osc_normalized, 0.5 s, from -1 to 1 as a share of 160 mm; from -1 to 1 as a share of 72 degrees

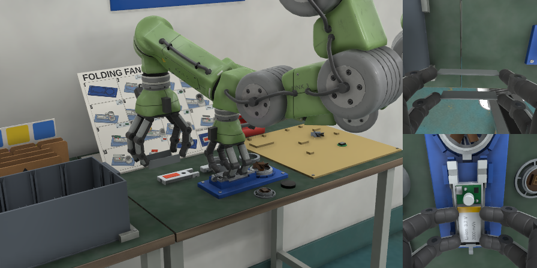R 464 -3 814, 0 0 -100, -98 22 0, 22, tips 18 -19 130, 18 18 130, -18 19 130, -18 -19 130. L 471 209 930, 0 0 -100, -21 -98 0, 75, tips 18 43 146, 18 -48 146, -18 -46 146, -18 46 146. Base. Camera -369 913 1327, 68 -67 -31, -71 -70 -3

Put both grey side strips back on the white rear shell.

[-0.003, -0.004, -0.014, 0.000, 0.000, 0.000, 0.89, 0.000, -0.016, 0.004, 0.000, 0.021, 0.010, 0.000, 0.019, 0.011, 0.000, -0.018, 0.012, 0.000, 0.000, 0.000, 0.000, 0.000, 0.000, 0.04, 0.000, 0.000, 0.000, 0.000, 0.000, 0.000, 0.000, 0.000, 0.000, 0.000, 0.000, 0.000, 0.000, 0.000, 0.000]
